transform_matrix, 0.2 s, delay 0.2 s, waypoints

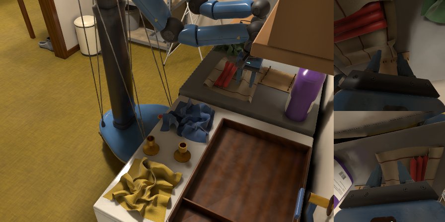R 626 -123 928, 0 0 -100, -100 1 0, 44. L 613 81 936, 9 -1 -100, 43 90 3, 44. Base. Camera 757 -1108 1610, -33 66 -67, 89 45 0
right matrix: -0.008 -1.000 0.000 0.626 -1.000 0.008 0.003 -0.123 -0.003 0.000 -1.000 0.928; gripper: 0.044
left matrix: -0.897 0.433 0.086 0.613 0.434 0.901 -0.006 0.081 -0.080 0.032 -0.996 0.936; gripper: 0.044
base: 0.000 0.000 0.000

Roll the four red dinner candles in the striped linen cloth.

right matrix: -0.004 -1.000 0.006 0.590 -1.000 0.004 -0.004 -0.107 0.004 -0.006 -1.000 0.938
left matrix: -0.759 0.647 0.065 0.586 0.649 0.761 0.000 0.078 -0.049 0.042 -0.998 0.946
